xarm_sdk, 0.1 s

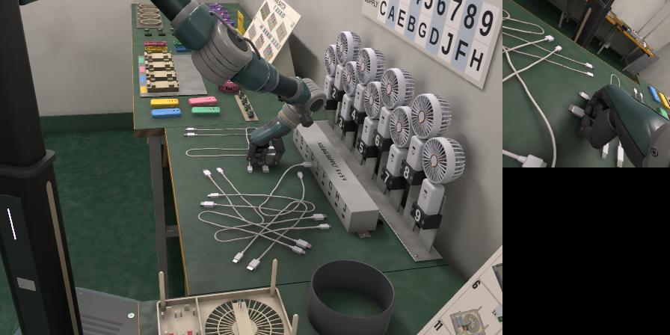R 229 -488 795, -7 -1 -100, -30 95 1, 0, tips 18 37 106, 19 52 107, 7 44 73, -10 40 65, -22 39 59. Base. Camera -902 -703 1470, 84 19 -51, 24 -97 4
arm.set_servo_cartesian([229.3, -487.8, 795.1, 179.6, -4.1, -162.5])
arm.set_gripper_position(0)
arm.move_thumb(17.5, 37.4, 105.9)
arm.move_index(19.3, 52.4, 107.4)
arm.move_middle(6.6, 43.7, 72.9)
arm.move_ring(-9.7, 40.0, 65.0)
arm.move_little(-21.7, 39.3, 58.8)
base.move(0.0, 0.0, 0.0)

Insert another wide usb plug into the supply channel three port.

arm.set_servo_cartesian([228.7, -487.6, 802.1, 179.6, -4.1, -162.5])
arm.move_thumb(18.2, 40.3, 104.5)
arm.move_index(19.9, 49.3, 106.0)
arm.move_middle(6.6, 43.2, 71.5)
arm.move_ring(-9.7, 40.0, 64.0)
arm.move_little(-20.6, 39.3, 57.3)
base.move(0.0, 0.1, 0.0)
